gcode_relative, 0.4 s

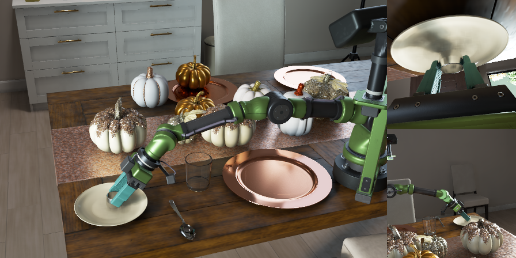R 577 485 801, 49 42 -76, -65 76 0, 44. Camera -71 1332 1552, 39 -80 -46, -89 -45 2

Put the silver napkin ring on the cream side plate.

G91 G1 X-0.2 Y0.2 Z-5.2 A-0.5 B-0.1 C0.0 S67.9
